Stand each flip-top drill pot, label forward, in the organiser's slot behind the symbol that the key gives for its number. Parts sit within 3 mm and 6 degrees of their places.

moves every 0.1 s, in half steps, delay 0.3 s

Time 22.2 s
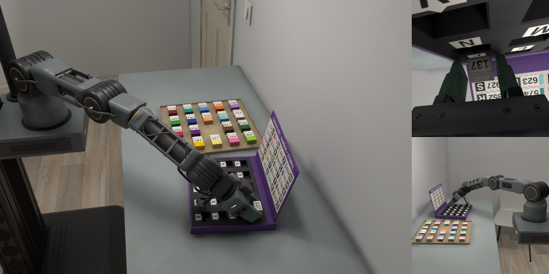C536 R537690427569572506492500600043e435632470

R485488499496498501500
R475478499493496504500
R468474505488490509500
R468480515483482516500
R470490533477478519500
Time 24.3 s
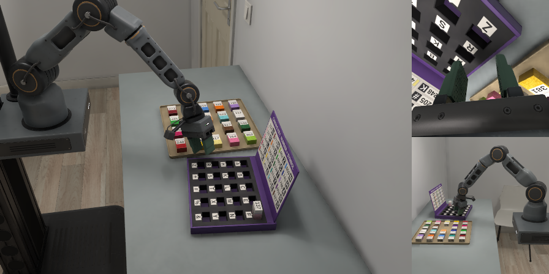C536 R501686488527593475425537555043e428581507

R457500595474476522500
R457500595476476521500
R457500597475476519500
R457498595475476519500
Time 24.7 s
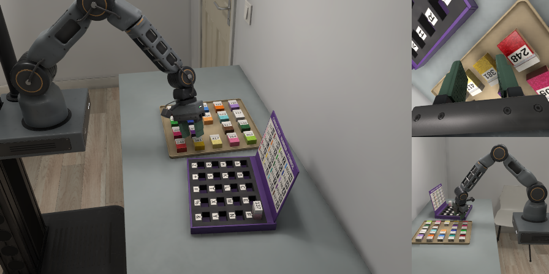C536 R492686508519590461412534534043e426579520

R457498595474476522500
R461500588474476522500
R465504579474476520500
R474508561475478519500
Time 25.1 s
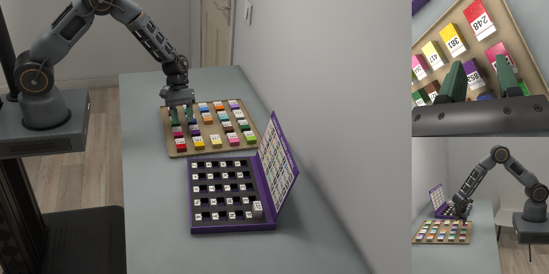C536 R483685528515584447404525512043e424580534

R482514539475478519500
R490516520479480517500
R496512509486486511500
R500506502493494506500
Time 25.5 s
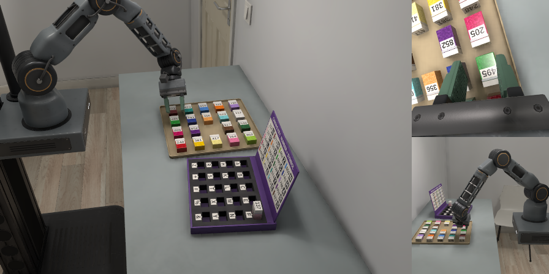C536 R475686544514574434401511492043e422585547

R500502498498498502500
hold
hold
hold
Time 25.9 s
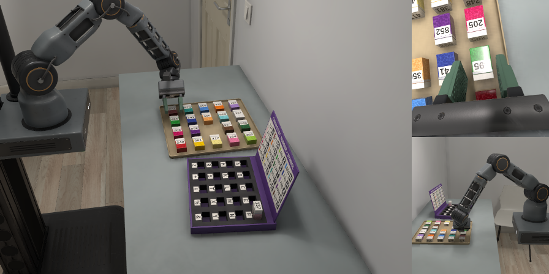C536 R474688547514568428402500481043e423590552

R502516500502498500500
R502530500
R502534500
R502528500500498500486
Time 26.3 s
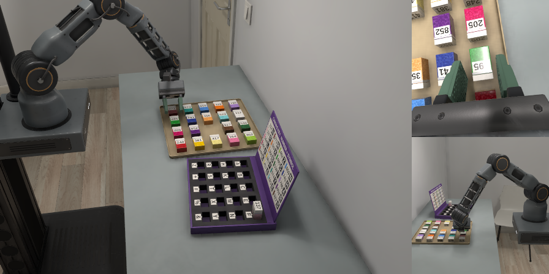C536 R474688547514568428402500481043e423590552

R500518500
R500508500
hold
hold
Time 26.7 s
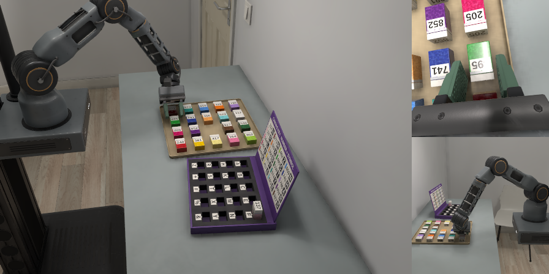C536 R474695547515568428402500479043e425594553

hold
hold
hold
R500494500502502500500
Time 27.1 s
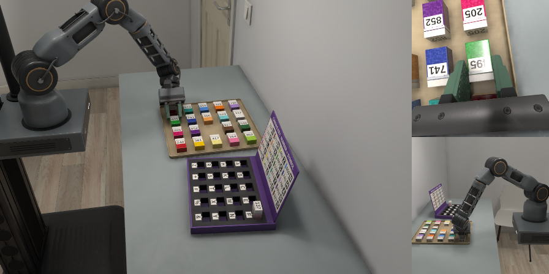C536 R474696547516568429402500479034e426594553

R500488500
R502472498507506494500
R503456495514512489500
R508452488519520486500
R512456479523524483500
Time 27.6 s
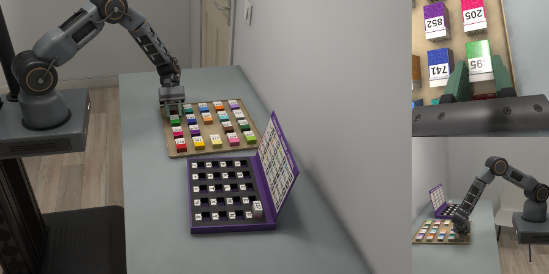C536 R474694547515569429402501480033e425593553

R520470467525524483500
R525480456525524481500
R533486442525524481500
R539488433526524480500
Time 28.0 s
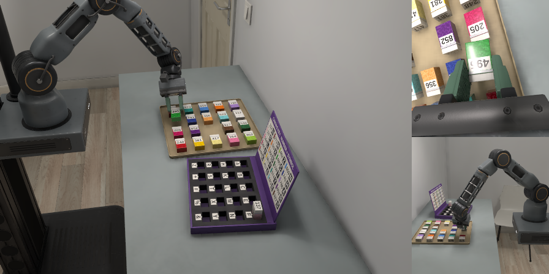C536 R476685544514577438401514495033e422584546

R541488424526524480500
R545488421526524480500
R546488419525524481500
R546488419525524481500
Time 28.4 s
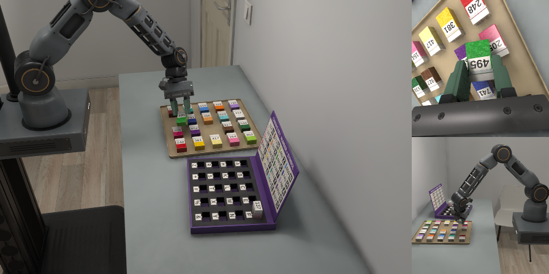C536 R483682531516586451405527517033e422579536

R546490419525524481500
R546492419526526480500
R548494418526526480500
R546494419525524481500
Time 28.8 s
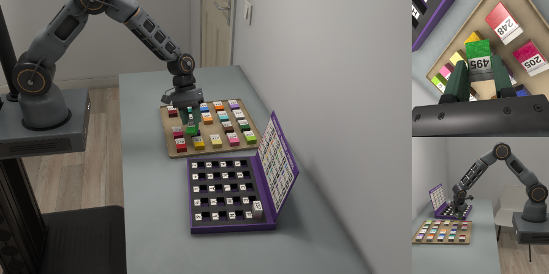C536 R493680514520591465414534538033e422576523

R546496419525524481500
R546498419525524481500
R548498418525524481500
R548500418526524480500
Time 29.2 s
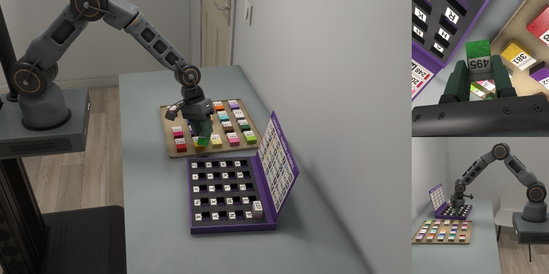C536 R503678497528593478428536560033e424577512

R548502418526524478500
R546504417525526481500
R546504419525526481500
R545504423526524480500
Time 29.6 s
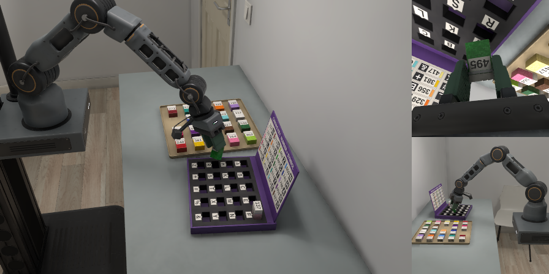C536 R513678480538592490445531578033e427582502

R541504432526524478500
R537506441526524480500
R531508455525526481500
R528510466525526481500
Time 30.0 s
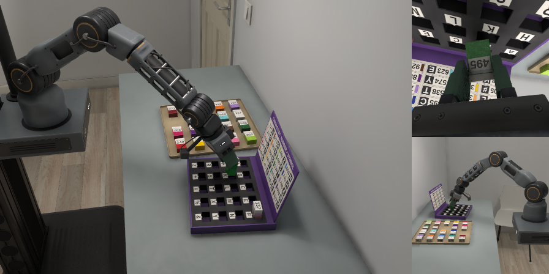C536 R523679463550587499464522591033e431590491

R524512479523522481500
R524514489521518483500
R518514496514514489500
R510508500507508494500
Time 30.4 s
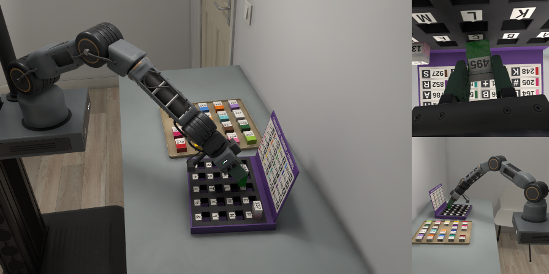C536 R530681454562578504484508598033e433598484

hold
hold
hold
hold
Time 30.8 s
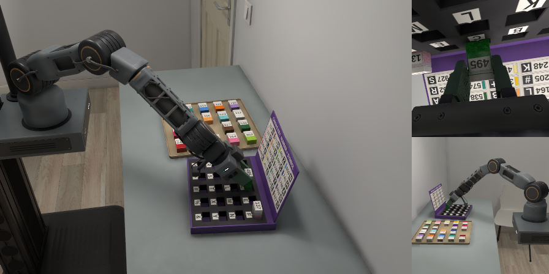C536 R533683453568574505492500600033e434602482

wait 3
R502500500
R506500501502500498500
R509502502
R509502502500500498500
R506504501
R502508502
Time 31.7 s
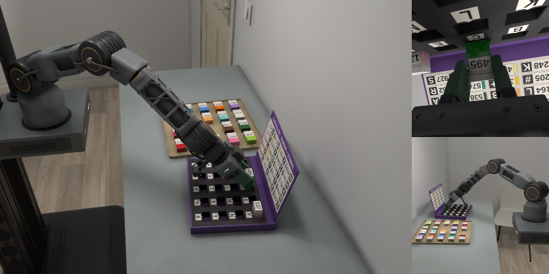C536 R534683453568573506492499600033e435603482

R500510500
R500510500
R500512500
R498512500
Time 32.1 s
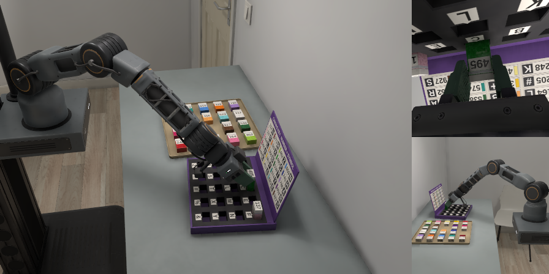C536 R535684454569573506492500600033e435604482

R498512500
R498512500
R500512500
R498510500
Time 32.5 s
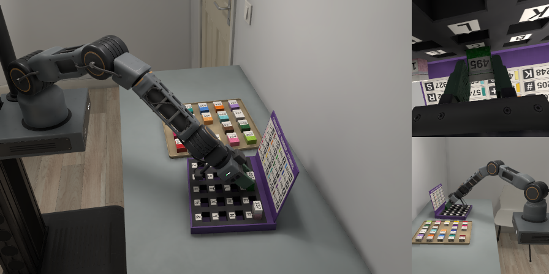C536 R535687454569572506492500600033e436606482

R498506500
hold
hold
hold
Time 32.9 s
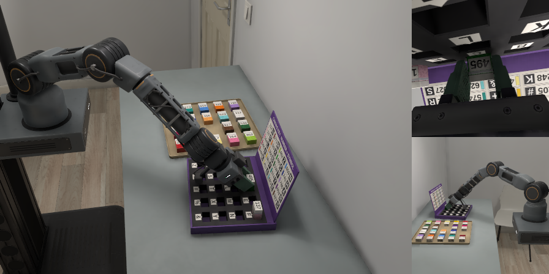C536 R535689454569572506492500600033e436607481

R498500500500500500510
hold
hold
hold
hold
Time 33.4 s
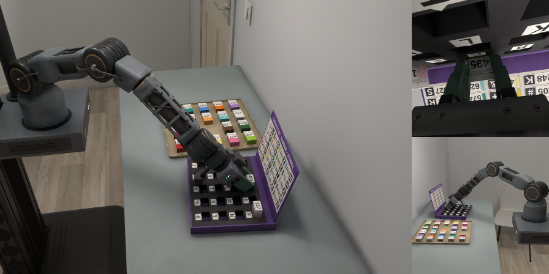C536 R535689454569572506492500600033e436607481

hold
R500498498
R496494499498498500500
R487488499495496503500
R476480501489490508500
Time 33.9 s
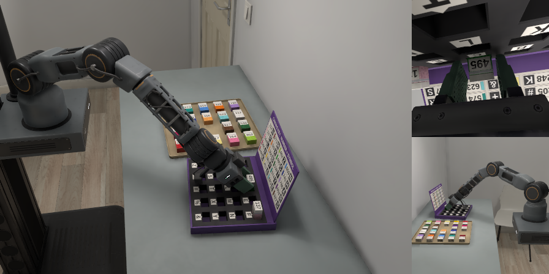C536 R534689454569573506492500600043e436607481

R469476507484484513500
R471482516479480517500
R477490527475478517500
R484498542475476519500
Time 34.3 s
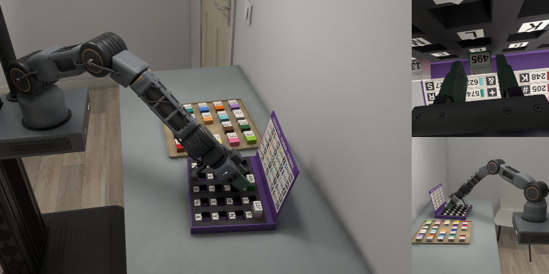C536 R531686454566575505487505599043e435604482

R485500554474476520500
R484502569474476520500
R480502578474476520500
R479502584474474520500
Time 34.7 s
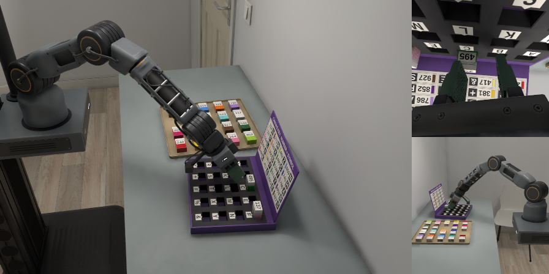C536 R526685460555584501469519593043e434597486

R479502586474474520500
R480502588474476522500
R479500586474476522500
R479500586474476520500
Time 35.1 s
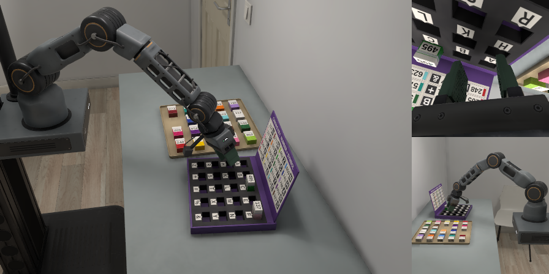C536 R522685477543590493450531581043e434592496

R479500586475476519500
R480500588475476519500
R479500586474476520500
R479500586474476520500
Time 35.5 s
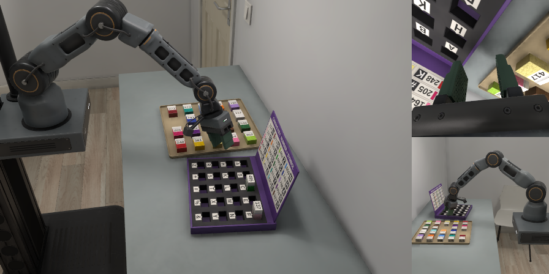C536 R518685495532593481433536564043e434589508

R481500586474474520500
R482500588475474519500
R482500588475476519500
R479500586474476520500
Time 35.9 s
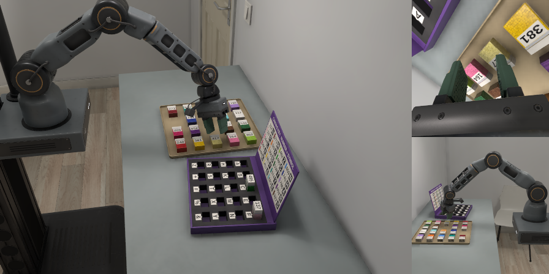C536 R513685514523592468418536544043e434589520

R481500586474476520500
R481498584475476519500
R483498577475476519500
R486498568474476520500
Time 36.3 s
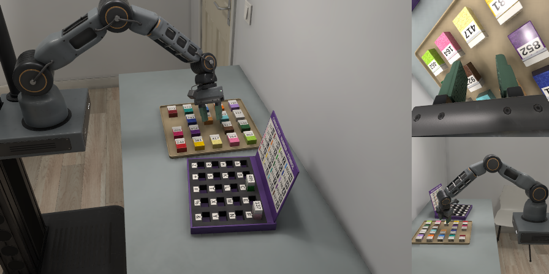C536 R509685532517587455407530522043e434592532

R487500556474476520500
R491502543475476519500
R494508530475476519500
R497514517477478517500
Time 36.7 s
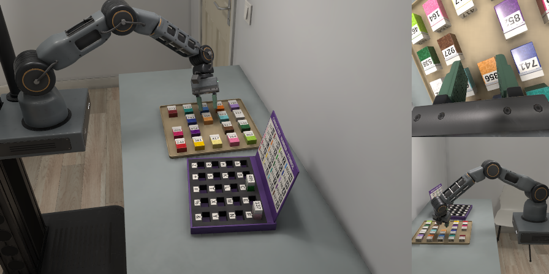C536 R505684548515580441402518500043e434599544

R500516508482484514500
R500512502489490508500
R500506500495494503500
R500502500
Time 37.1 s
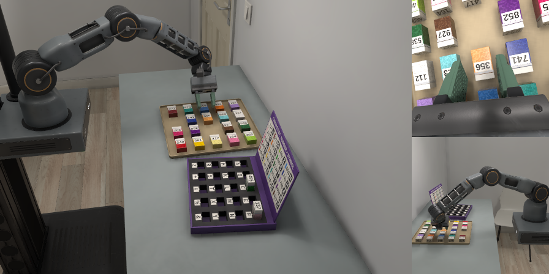C536 R504687553515571431402503482043e434607551

hold
hold
R500518500500502500500
R502534500
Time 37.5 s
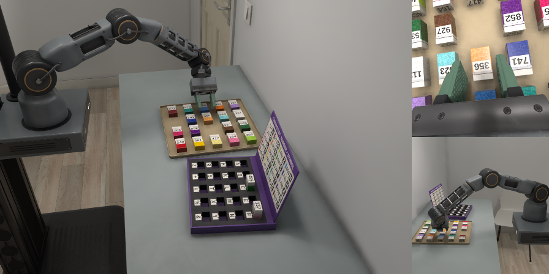C536 R504688553516568429402500478043e435610552

R502540498
R502532498500502500486
R500520500
R500510500500500500500
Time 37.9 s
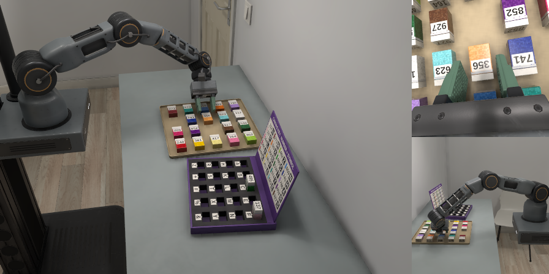C536 R505692553515568428402500479043e435613552

hold
hold
hold
R500494500
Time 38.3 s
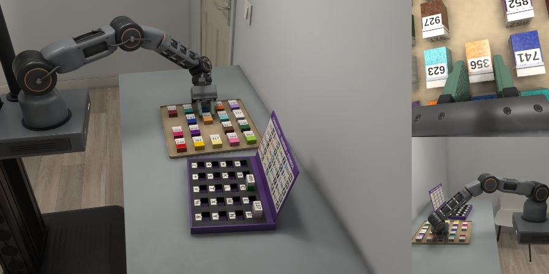C536 R505696553515568428402500480034e436616553

R500488500502502500500
R500474500507508494500
R499466496512512489500
R502466489519518486500
R505474483523522483500
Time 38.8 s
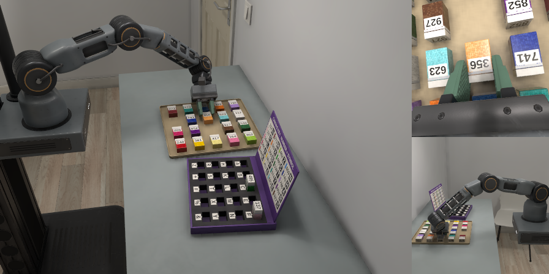C536 R505695553515569429402500480033e436615552

R508482470525524481500
R510486459526524480500
R513486446526524480500
R517484437526524480500
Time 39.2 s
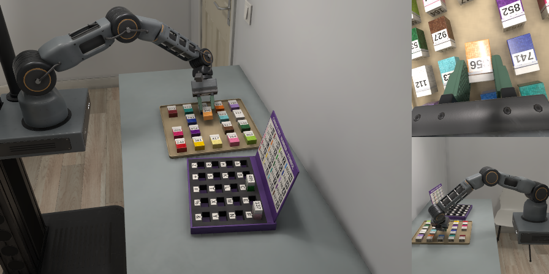C536 R505688551514576436401512493033e435607549

R518482431525524481500
R520482428525526483500
R519484426526524480500
R521486424526524480500
